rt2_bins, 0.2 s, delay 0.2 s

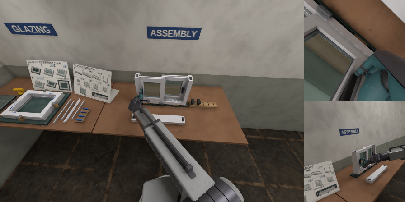R 738 322 184, 99 0 13, 13 1 -99, 33, tips 15 9 122, 15 82 123, 7 32 69, -8 29 64, -17 31 56. Base. Head 5 48. Camera 32 179 873, 67 6 -74, 9 -100 0

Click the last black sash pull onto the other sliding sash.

0 129 128 129 128 140 128 206 128 128 128 128 128 128 128 128 128 128 128 128 128 128 128 128 128 128 128 128
